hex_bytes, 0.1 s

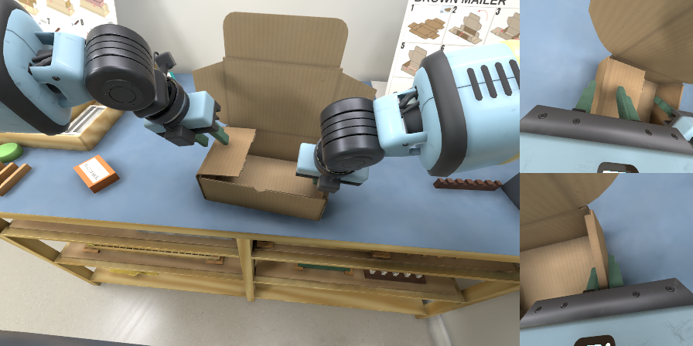R 130 367 303, 9 91 41, 98 0 -21, 9. L -94 296 349, 33 85 41, 94 -27 -19, 37. Base. Camera 1267, 0 75 66, 100 0 0

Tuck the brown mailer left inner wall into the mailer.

800800800800800800FFF7F481D820840801829AC0800800800
